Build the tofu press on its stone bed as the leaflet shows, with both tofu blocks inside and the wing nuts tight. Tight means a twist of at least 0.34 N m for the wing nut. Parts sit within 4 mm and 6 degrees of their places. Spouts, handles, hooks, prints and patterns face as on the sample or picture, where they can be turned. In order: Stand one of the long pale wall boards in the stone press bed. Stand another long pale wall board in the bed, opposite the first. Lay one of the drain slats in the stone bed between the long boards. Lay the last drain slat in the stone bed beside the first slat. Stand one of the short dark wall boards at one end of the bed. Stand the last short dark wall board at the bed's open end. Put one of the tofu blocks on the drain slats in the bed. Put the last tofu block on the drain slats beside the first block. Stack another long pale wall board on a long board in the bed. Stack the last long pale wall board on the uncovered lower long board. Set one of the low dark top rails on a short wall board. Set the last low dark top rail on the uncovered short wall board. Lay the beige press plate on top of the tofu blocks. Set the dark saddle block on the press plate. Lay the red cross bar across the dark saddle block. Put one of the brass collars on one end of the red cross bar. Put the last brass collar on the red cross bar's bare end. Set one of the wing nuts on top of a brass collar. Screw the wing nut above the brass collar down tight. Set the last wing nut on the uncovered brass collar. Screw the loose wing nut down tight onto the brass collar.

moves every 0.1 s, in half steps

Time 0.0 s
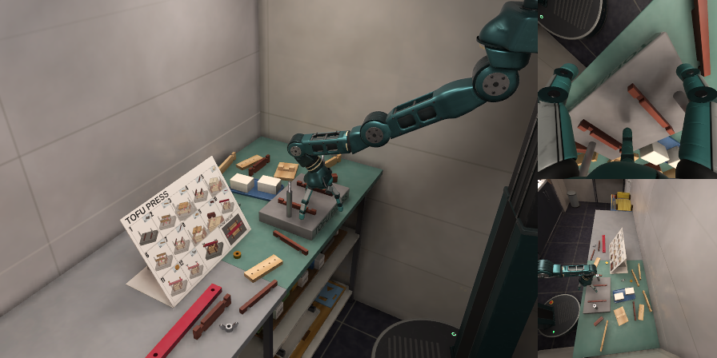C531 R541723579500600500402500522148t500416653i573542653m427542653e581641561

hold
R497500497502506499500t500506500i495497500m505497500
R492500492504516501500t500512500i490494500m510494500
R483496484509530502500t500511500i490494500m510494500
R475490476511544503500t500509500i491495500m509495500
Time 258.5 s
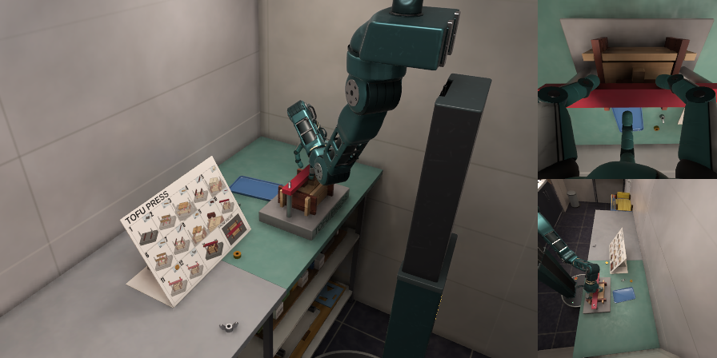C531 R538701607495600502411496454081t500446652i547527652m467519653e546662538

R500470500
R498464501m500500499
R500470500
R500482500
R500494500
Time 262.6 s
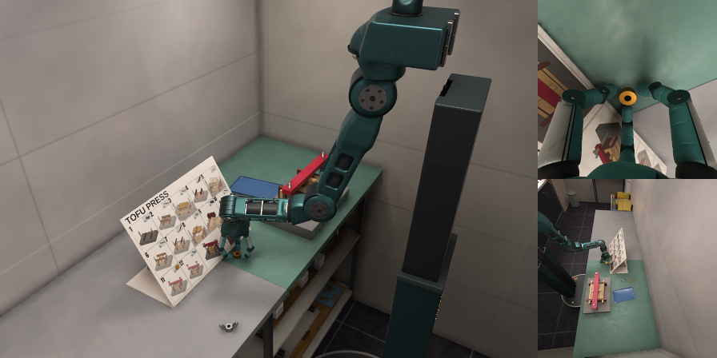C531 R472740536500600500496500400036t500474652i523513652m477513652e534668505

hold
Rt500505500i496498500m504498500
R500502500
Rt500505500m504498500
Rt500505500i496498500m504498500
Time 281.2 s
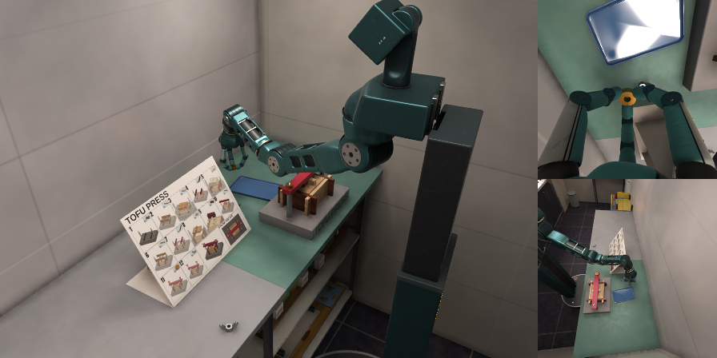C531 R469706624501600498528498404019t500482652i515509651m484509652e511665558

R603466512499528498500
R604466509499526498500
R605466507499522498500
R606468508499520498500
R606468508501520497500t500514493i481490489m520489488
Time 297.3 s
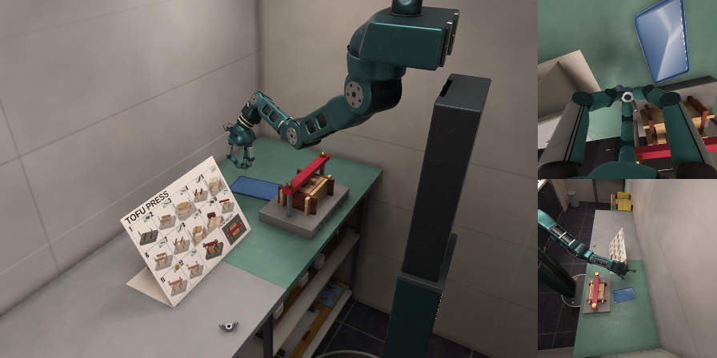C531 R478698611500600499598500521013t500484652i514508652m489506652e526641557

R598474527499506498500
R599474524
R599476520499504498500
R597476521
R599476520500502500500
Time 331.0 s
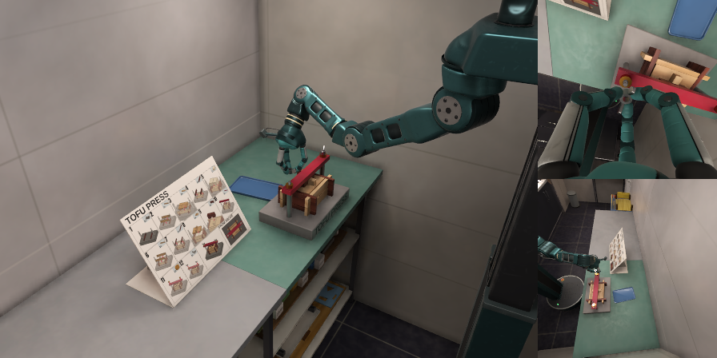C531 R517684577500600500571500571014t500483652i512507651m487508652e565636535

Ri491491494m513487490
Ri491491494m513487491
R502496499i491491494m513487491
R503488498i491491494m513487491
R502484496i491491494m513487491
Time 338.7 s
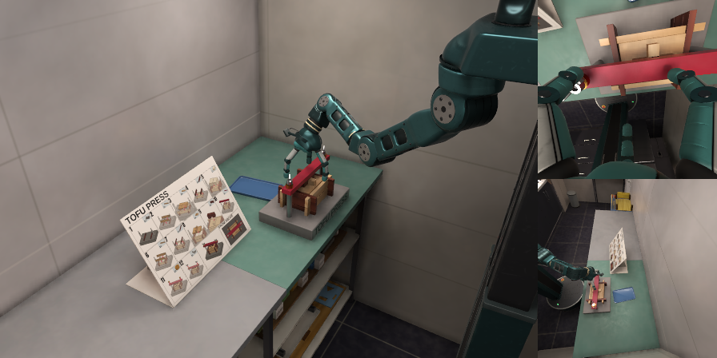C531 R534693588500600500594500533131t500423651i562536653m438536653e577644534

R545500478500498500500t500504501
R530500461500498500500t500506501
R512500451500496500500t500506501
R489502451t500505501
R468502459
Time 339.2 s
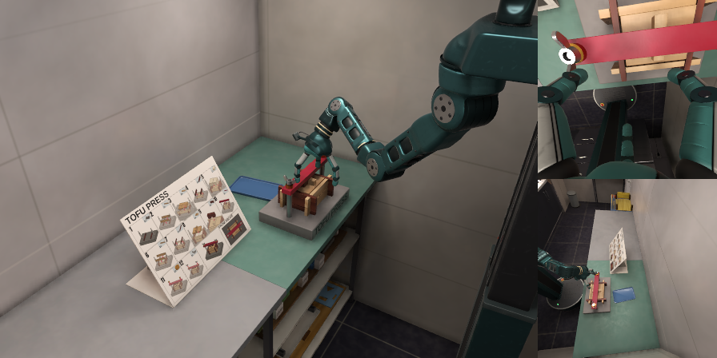C531 R540693579499600501594500535126t500430653i562536653m438536653e581653526

R455502476
R449500496
R452500517t500497500
R462500534t500495499
R481500546500500500500t500495499
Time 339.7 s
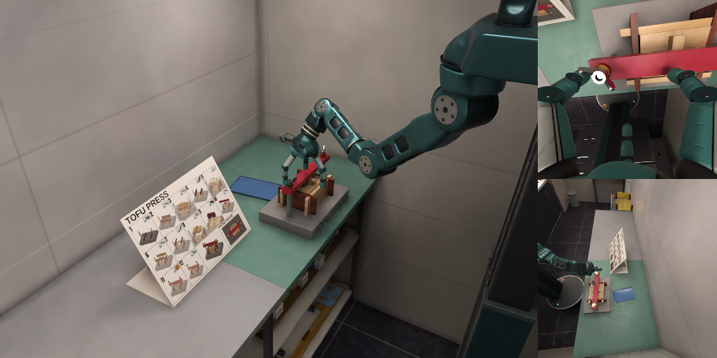C531 R528693579500600500593500536125t500431653i562536653m438536653e575649528

R501500551t500495499
R521500546t500497499
R539500533
R549500515
R550500493t500503501
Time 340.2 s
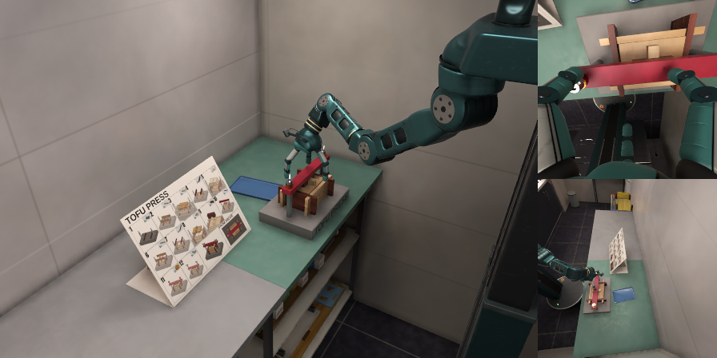C531 R534693588500600500593500536131t500423651i562536653m438536653e577644535

R543500474t500504501
R531500458t500506502
R509502450t500506502
R488502449t500505501
R468500459
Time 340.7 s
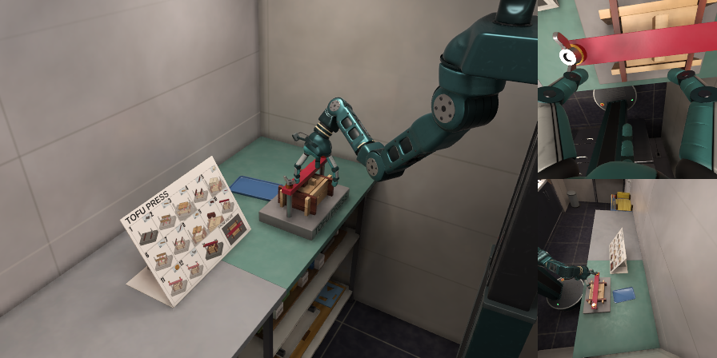C531 R539693579500600501594500535126t500430653i562536653m438536653e581653526

R454500474
R450500498t500498499
R451500520t500496499
R466500537t500494499
R482500548t500494499
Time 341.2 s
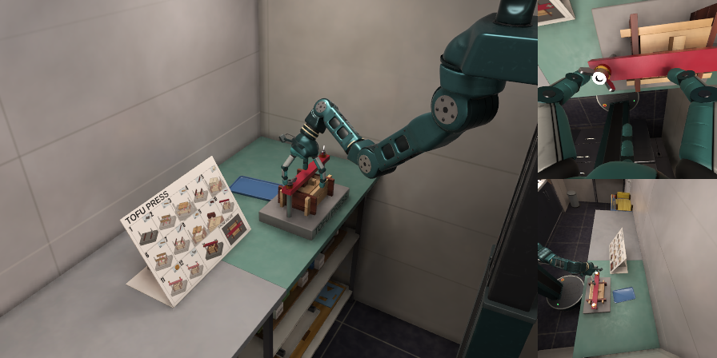C531 R528693579500600500593500536125t500431653i562536653m438536653e575648529

R504500549t500494499
R524500547
R539500530
R549500515
R549502492t500503501
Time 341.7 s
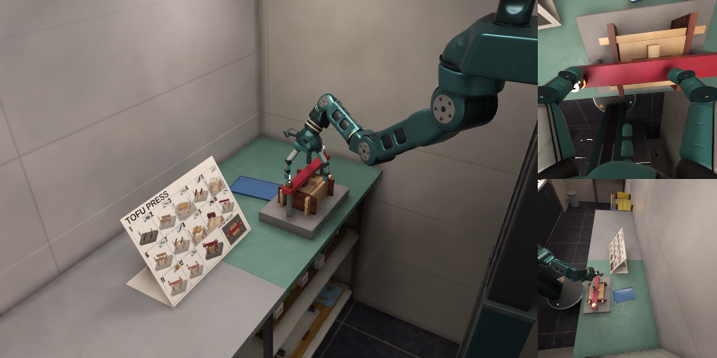C531 R534693588500600500593500536131t500422651i562536653m438536653e577644535

R542500472t500505501
R527500456t500506502
R508502448t500507502
R484502451t500505501
R466500460
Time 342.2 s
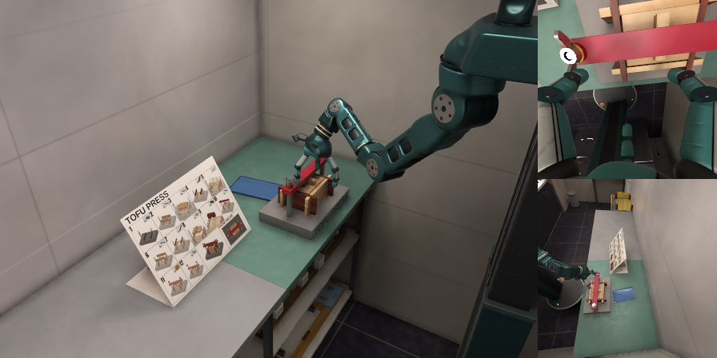C531 R539694579500600501594500535126t500431653i562536653m438536653e581653526

R453500480t500499499
R448502499t500497499
R454500521t500495499
R467500539t500494499
R487500548t500494499
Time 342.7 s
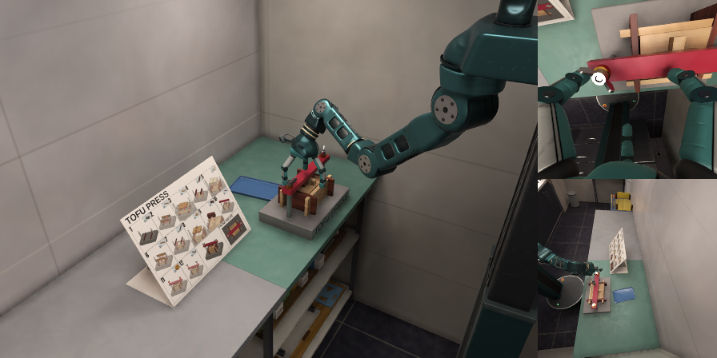C531 R528694580500600500593500536126t500431653i562536653m438536653e575648529

R508500549t500494499
R515500536
R510498517
Rt500502501
R501500502t500503501
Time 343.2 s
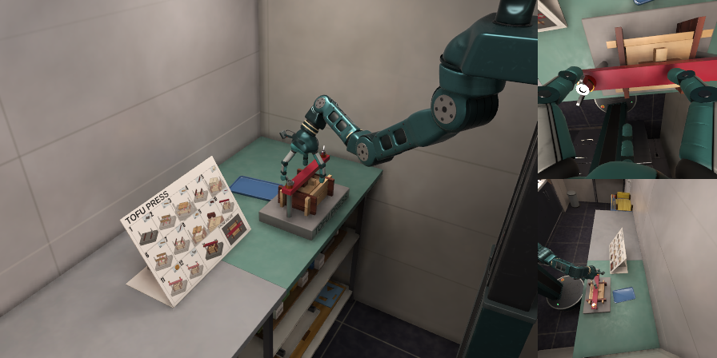C531 R530694587500600500593500536131t500423652i562536653m438536653e575643534

Rt500505501
R499490503t500505501
R501474506500504500500t500505501
R496468500502496499500t500505501
R488474488502486496500t500505501
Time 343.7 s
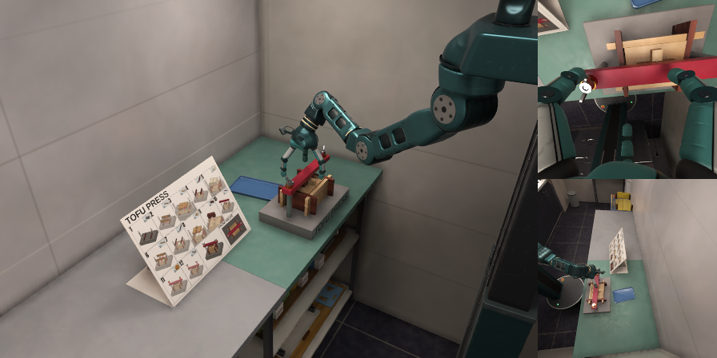C531 R529690587500600501593499536128t500428653i562536653m438536653e574642534

R479486477503476493500t500502500
R473492474505470492500t500499500
R469498472506466491500
R469502472506466491500
R471502471505466492500
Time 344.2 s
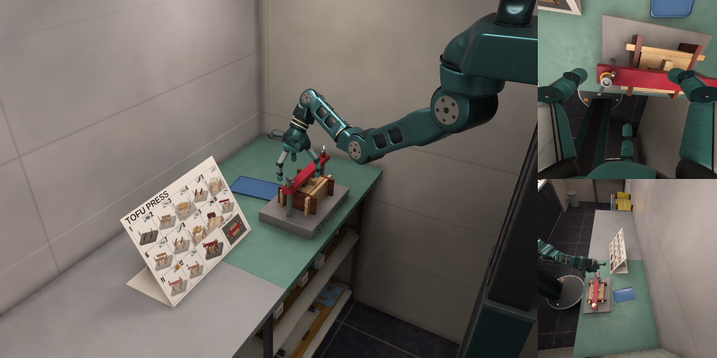C531 R523688581506600507580491560127t500428653i562536653m438536653e567641532

R472500473505466492500
R473500474505468492500
R476500475506472494500
R480500479504476495500
R486502485502484496500
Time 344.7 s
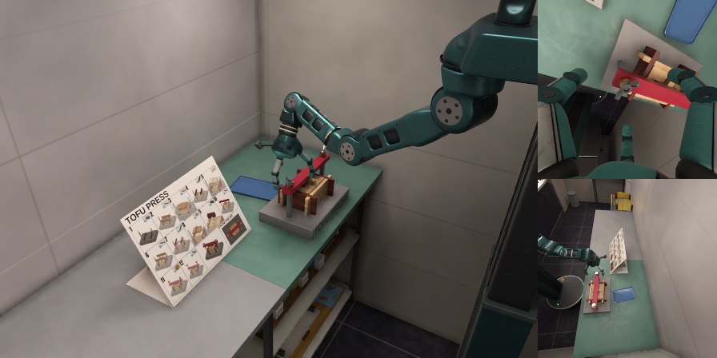C531 R516688574509599514559483579127t500428653i562536653m438536653e561639529

R491502494501492497500
hold
hold
Rt500501500i499500500m501499500
Rt500520501i483490501m517490501
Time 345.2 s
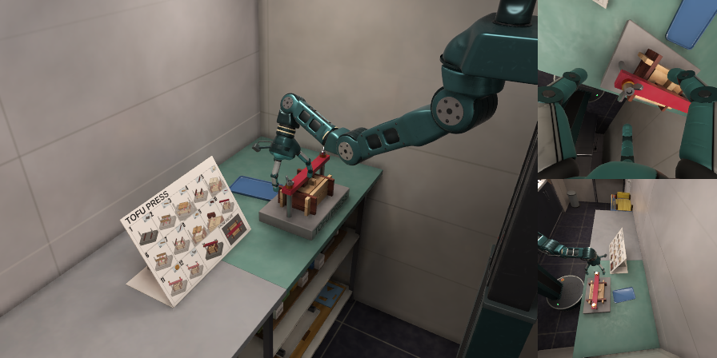C531 R515688574510598514556482581127t500428653i562536653m438536653e560639529

Rt500532502i478487502m522487502
Rt500532500i478488500m522488500
Rt500527497i481489499m519489499
Ri483490499m517490499
Rt500507499i486492499m514492499
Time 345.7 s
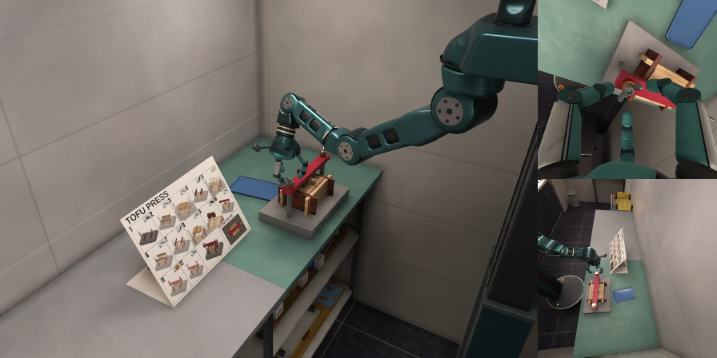C531 R515688574510598514556482581052t500471652i532518653m468518653e560639529

hold
hold
hold
hold
R501498497500492500500t500501500
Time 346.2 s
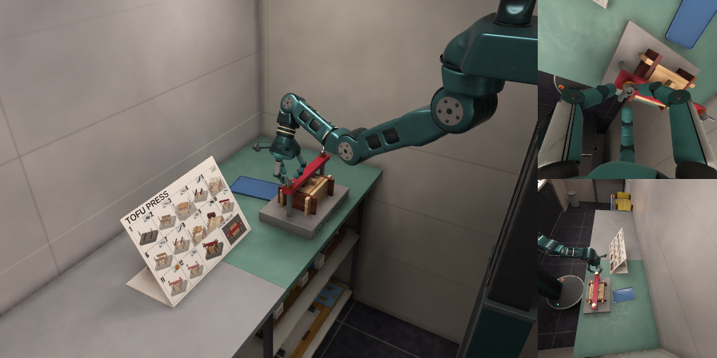C531 R515688574510598514556482581038t500473653i524514653m476514653e560639529

R502502496501488502500
R501518497501498502500
R500534500500512500500
R497526502500526500500
R497510502500536500500
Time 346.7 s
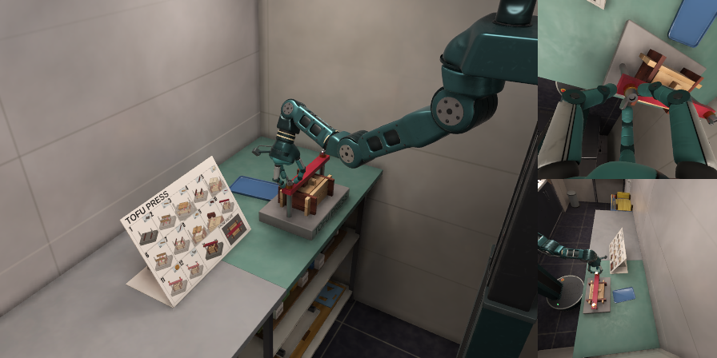C531 R514693573511598514563482576037t500473653i523513652m476514653e561640528

R498502504500540500500
R499502505500540500500
R499502505500538500500
R499502505498538501500
R500502504498540501500m501499500
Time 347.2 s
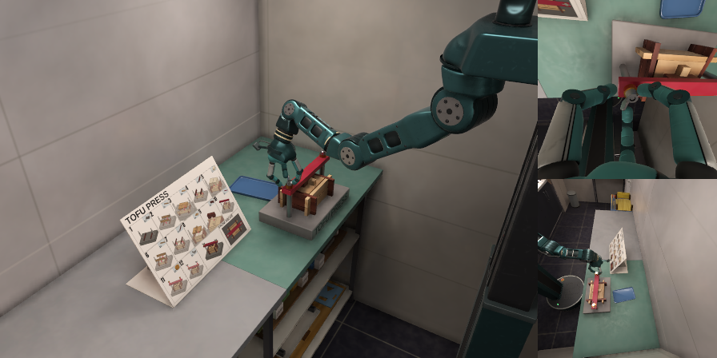C531 R514693574515599509585483549037t500473653i522513652m476514653e561642527

R500502504500540500500i501501501
R500502504500540500500
R500502504500540500500i502501501m502499499
R500502504500540500500m503498499
R500502504500540500500
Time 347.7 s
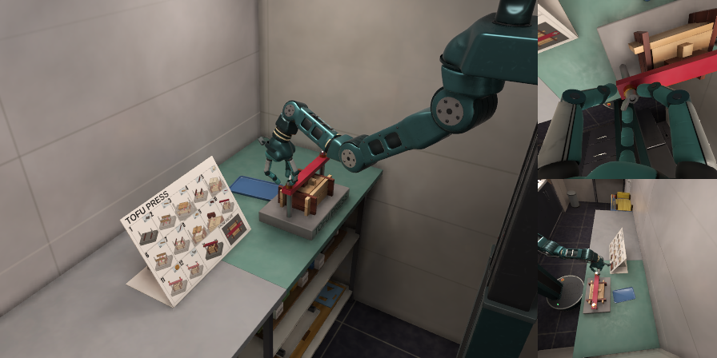C531 R513693576517599503597483516038t500473653i522513652m475515653e562643526

R502502503500540500500m504497499
R502502503500540500500i503502502m505497498
R502502503500540500500
R502502503500540500500i504502502m506496498
R501502502500538500500i505503502m508496498
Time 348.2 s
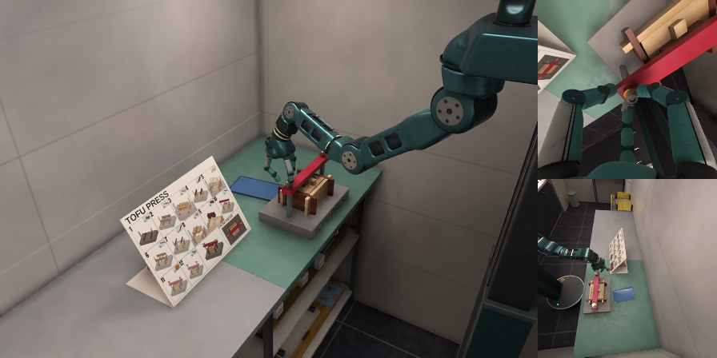C531 R513693577517599498597483482038t500473653i521512652m473516654e562644525

R503502501500536500500m509495497
R502502499500528500500i506504502
R501502497500520500500m510494496
Ri507504502m511493496
R500502496i508505502m512493496
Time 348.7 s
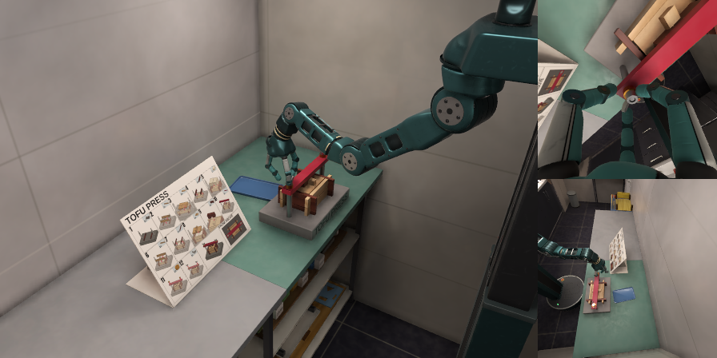C531 R514693578516599495593483467038t500473653i521512652m472516654e562645525

Rm513492495
Ri509505503m514492495
Ri509505503m515492495
R500502496500500500500i510506503m515491494
R500502496500496500500m516491494
R499502494499488498500
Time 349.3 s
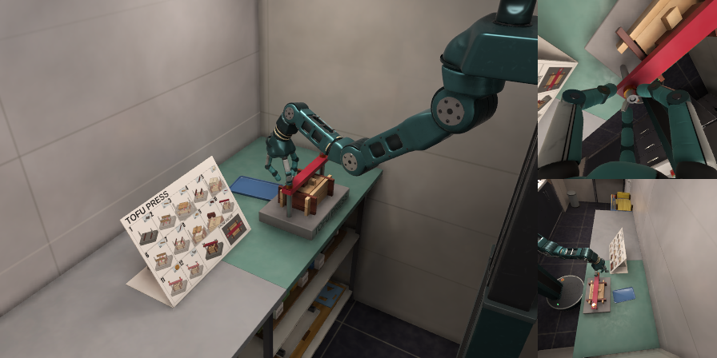C531 R514693577516599496594483471038t500473653i522513652m475515653e562645524

R499500494497482499500i510506503m516491494
R498494497498482501500m515491494
R500484500500486500500m513492494
R499474503
R500468504i506503501m511494494
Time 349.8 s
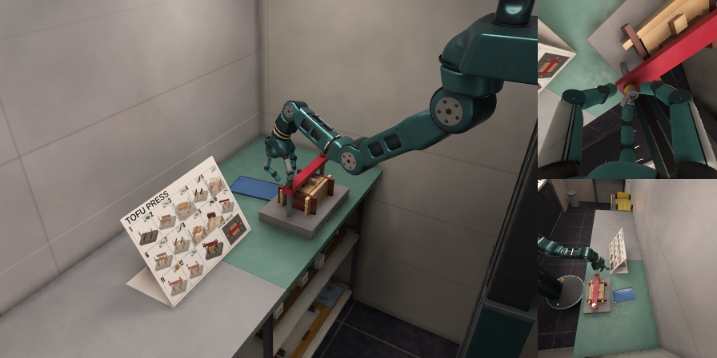C531 R513691576518598497597482484038t500473653i529517654m481511652e562644525

R500472504501502502500i504502500m510494494
Ri496498499m503498498
R498498501i493496498m492505504
Rm489506505
hold
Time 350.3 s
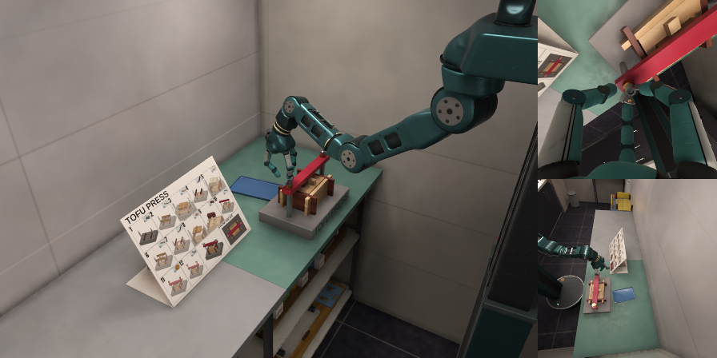C531 R513688577517599497597483483035t500473653i524514653m480512651e562643526

hold
R502486499t500495500i503502500m493504501
R502470496t500489500i509505500m489506500
R512452488t500487500i510506500m488507500
R523442477
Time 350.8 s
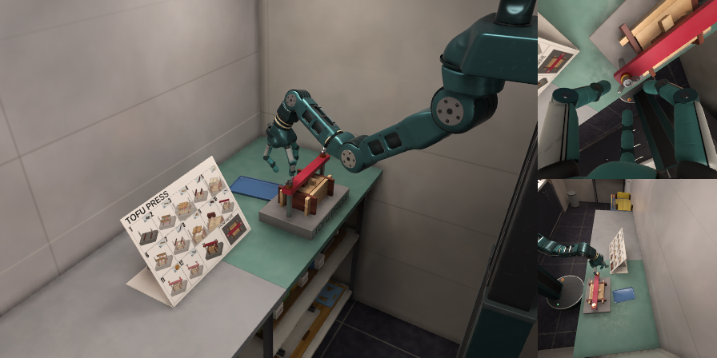C531 R515681575517599498597483483059t500462653i532519653m467519652e562643526

R531440470m496502500
R531444467t500499500
R524458474
R516474483
R508488493
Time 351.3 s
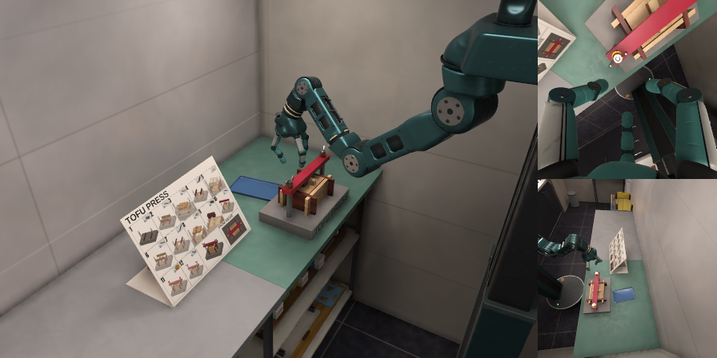C531 R521669569516599498597483483064t500459653i534520653m465520652e563646524

hold
hold
R500500500
hold
hold
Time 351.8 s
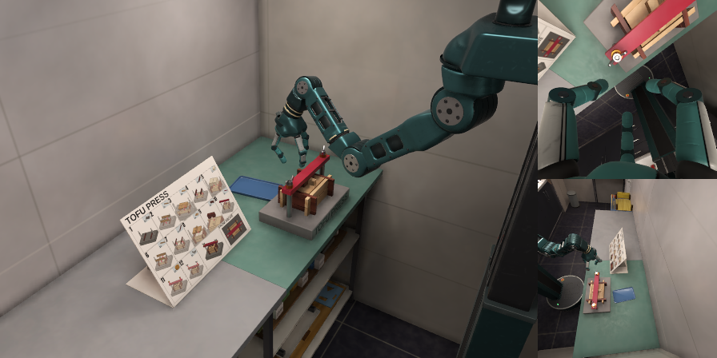C531 R521669569517599497597483483064t500459653i534520653m465520652e563646524

hold
hold
hold
hold
hold
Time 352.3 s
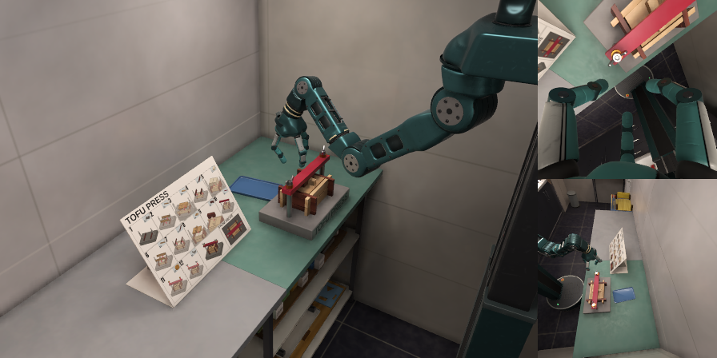C531 R521669569517599497597483483064t500459653i534520653m465520652e563646524

hold
hold
hold
hold
hold
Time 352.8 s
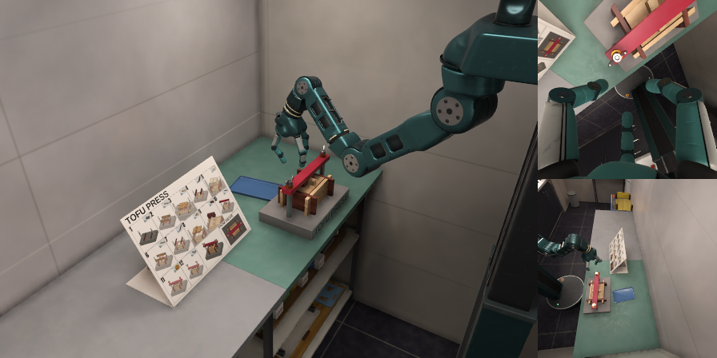C531 R521669569517599497597483483064t500459653i534520653m465520652e563646524

done
